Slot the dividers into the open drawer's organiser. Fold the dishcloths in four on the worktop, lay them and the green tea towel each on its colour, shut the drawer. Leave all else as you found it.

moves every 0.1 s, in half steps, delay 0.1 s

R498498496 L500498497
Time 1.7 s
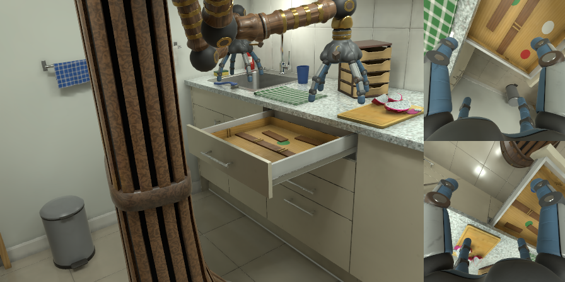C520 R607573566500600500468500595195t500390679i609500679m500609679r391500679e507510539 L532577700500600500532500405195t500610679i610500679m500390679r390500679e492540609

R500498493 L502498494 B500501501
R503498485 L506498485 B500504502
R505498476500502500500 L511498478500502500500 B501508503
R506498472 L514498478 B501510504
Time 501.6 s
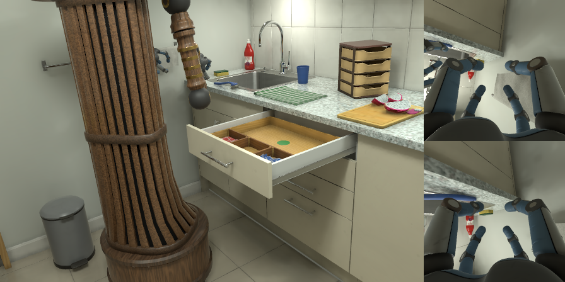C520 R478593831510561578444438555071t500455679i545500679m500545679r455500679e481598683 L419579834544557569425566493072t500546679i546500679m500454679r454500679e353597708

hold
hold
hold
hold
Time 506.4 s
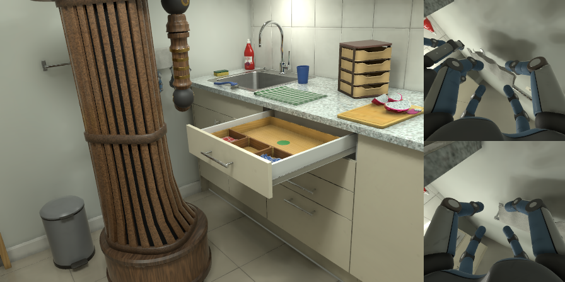C520 R444594864500452588445427461071t500454679i545500679m500545679r455500679e463598703 L403596842522448583423543547072t500546679i546500679m500454679r454500679e348594695

R484500525517490510500 L491500513511484513500
R484502525516490509500 L491498513511484513500
R486500522514490508500 L491498513509484512500
R487500518513492509500 L492498511507486510500
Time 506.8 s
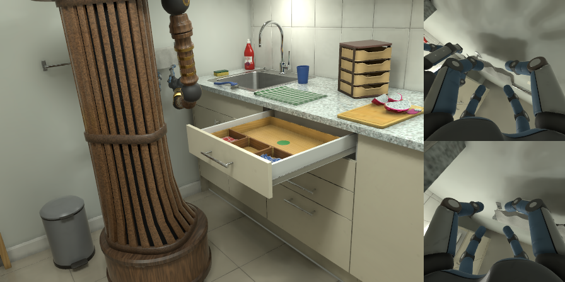C520 R441594869498443582452428449071t500454679i545500679m500545679r455500679e469596716 L400596845517444581415533541072t500546679i546500679m500454679r454500679e350595699

R489498515511494508500 L491498508507488510500
R491498513509494504500 L492498507507492508500
R492498511508496503500 L494500505505494504500
R494498508505496504500 L496498505503494502500
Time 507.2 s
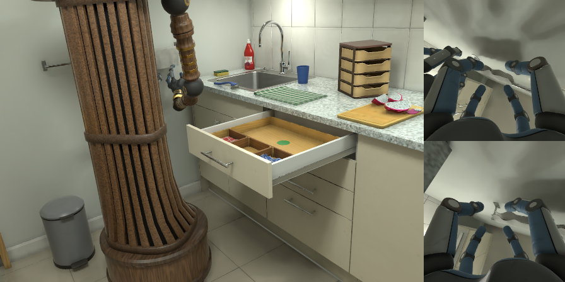C520 R439594872497436577458431441071t500454679i545500679m500545679r455500679e472592729 L399596847514441579410526535072t500546679i546500679m500454679r454500679e352596702

R498498503503498502500 L499498502502496504500
R498498499 L498498499
R498498499502500501500
hold
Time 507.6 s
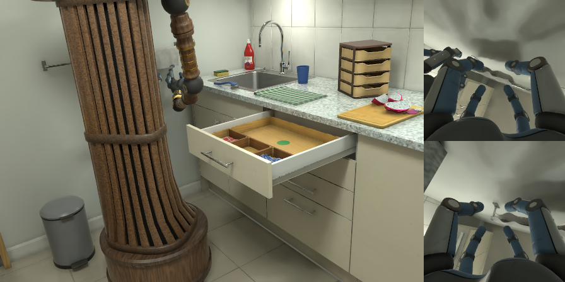C520 R438594873497435576460431439071t500454679i545500679m500545679r455500679e472591733 L398596848514440579409523534072t500546679i546500679m500454679r454500679e352596704

L501498498
hold
R500498497
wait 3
R500496500 L498496499
R499494502 L494494501
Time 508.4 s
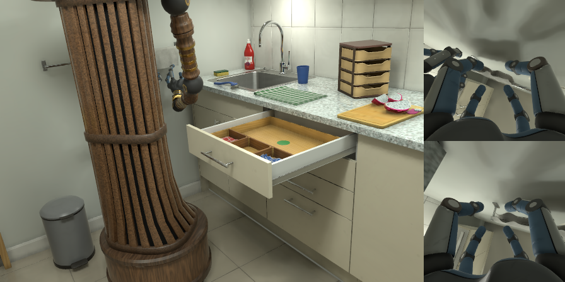C520 R438594873498434575461431439071t500454679i545500679m500545679r455500679e471590734 L398595848514440579409524534072t500546679i546500679m500454679r454500679e352596704

R496488505 L489490502
R494484508 L485486504
R497482508 L486482502
R499482504 L487480501
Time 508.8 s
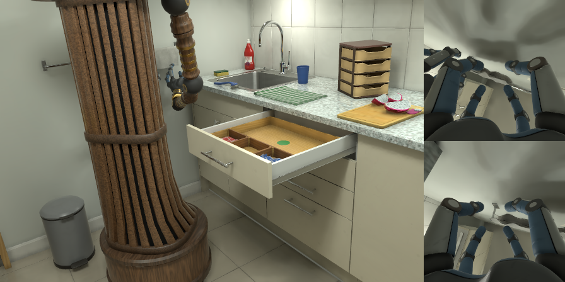C520 R437592875498434575460431439071t500454679i545500679m500545679r455500679e471590735 L396594849514440579409524534072t500546679i546500679m500454679r454500679e352596703

R500482500 L491480498
R500482497 L497480498t500499500i499500500m500502500r501500500
R500480497t500503499i495500499m500496499r504500499 L498478496m500501500
R501480498t500502500i498500500m500498500r502500500 L497476498t500497500i497500500m500503500r503500500
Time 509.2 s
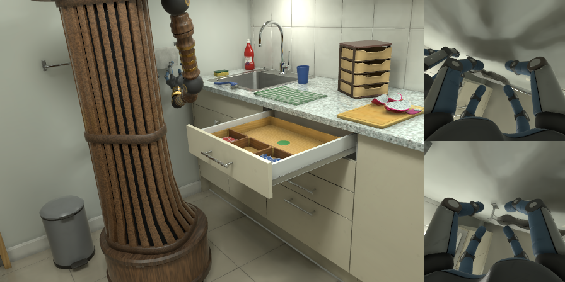C520 R437588876498434575461431439071t500454679i545500679m500545679r455500679e472590734 L394590850514440579409524534072t500546679i546500679m500455679r454500679e352596701

R501480498t500503499i495500499m500495499r505500499 L498476499t500497499i496500499m500505499r504500499
R500480497t500509497i487500495m500486495r514500495 L500476497t500492497i488500496m500512496r511500496
R500484497t500502501i499500501m500499501r502500501 L500482497t500499500i499500500m500501500r501500500
R500490497t500505499i492500498m500492498r508500498 L500486497t500495499i492500498m500508498r508500498
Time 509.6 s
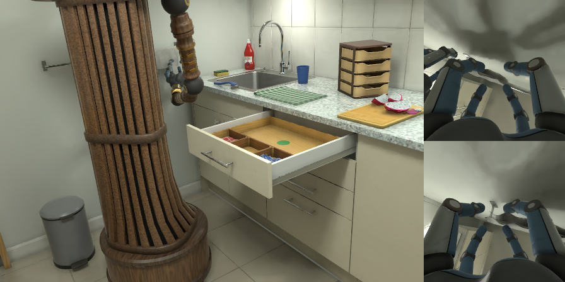C520 R437584876498434575461431439059t500460677i538500677m500538677r462500677e472591732 L394585849514440579409524534060t500541678i540500678m500461678r460500677e352596700

R501494498t500497502i506500503m500506503r494500503 Lt500502502i503500502m500496502r497500502
Rt500498501 Lt500497499i496500499m500504499r504500499
Ri506500502 Lt500502501i504500502m500495502r496500502
Lm500496501
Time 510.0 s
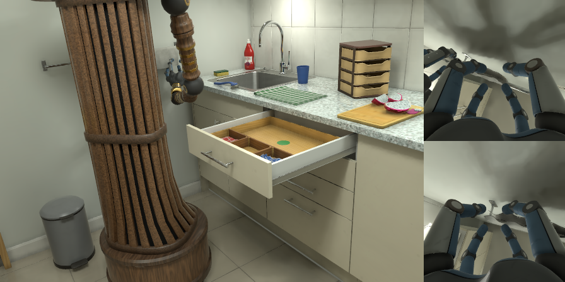C520 R437583876498434575461431439060t500460678i540500679m500540679r460500679e472591731 L394583849514440579409524534055t500539678i537500677m500464678r463500677e352595699

Rt500502500i497500500m500497500r503500500 Lt500500501i500500501m500500501r499500501
Rt500504500i495500500m500495500r505500500 Lt500496500i496500500m500504500r504500500
Rt500504500i495500500m500495500r505500500 Li495500500
Rt500504500i495500500m500495500r505500500 Lt500496500i495500500m500505500r504500500
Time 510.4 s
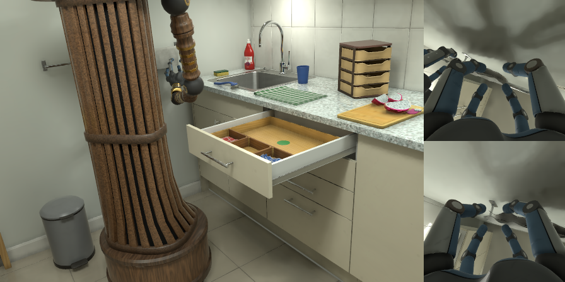C520 R437583876498434575461431439057t500462679i538500679m500538679r462500679e472591731 L394583849514440579409524534056t500538679i537500679m500462679r462500679e352595699

Rt500504500i495500500m500495500r505500500 Lt500496500i495500500m500505500r504500500
Rt500504500i495500500m500495500r505500500 Lt500496500i495500500m500505500r504500500
Rt500504500i495500500m500495500r505500500 Lt500496500i495500500m500505500r504500500
Rt500504500i495500500m500495500r505500500 Lt500496500i495500500m500505500r504500500
